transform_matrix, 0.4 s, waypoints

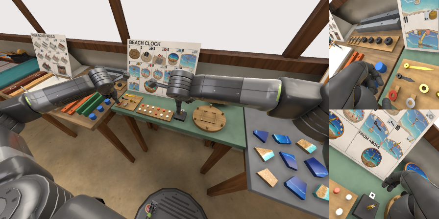R 508 113 864, 0 0 -100, 100 -1 0, 74, tips 15 2 125, 24 91 125, 6 91 125, -10 40 66, -21 39 59. L 472 483 824, 0 0 -100, -57 -82 0, 14, tips 17 -26 106, 18 -68 108, 6 -43 74, -10 -40 66, -21 -40 59. Base. Camera 160 35 1251, 59 29 -76, 37 -93 -6
right matrix: 0.010 1.000 -0.003 0.508 1.000 -0.010 0.004 0.113 0.004 -0.003 -1.000 0.864; gripper: 0.074; thumb: 0.015 0.002 0.125; index: 0.024 0.091 0.125; middle: 0.006 0.091 0.125; ring: -0.010 0.040 0.066; little: -0.021 0.039 0.059
left matrix: 0.823 -0.568 0.000 0.472 -0.568 -0.823 -0.003 0.483 0.001 0.003 -1.000 0.824; gripper: 0.014; thumb: 0.017 -0.026 0.106; index: 0.018 -0.068 0.108; middle: 0.006 -0.043 0.074; ring: -0.010 -0.040 0.066; little: -0.021 -0.040 0.059
base: 0.000 0.000 0.000

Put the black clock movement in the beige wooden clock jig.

right matrix: 0.010 1.000 -0.003 0.509 1.000 -0.010 0.004 0.115 0.004 -0.003 -1.000 0.801; gripper: 0.075; index: 0.024 0.091 0.126
left matrix: 0.823 -0.568 -0.001 0.472 -0.568 -0.823 -0.003 0.483 0.001 0.003 -1.000 0.824; gripper: 0.015; middle: 0.006 -0.044 0.074
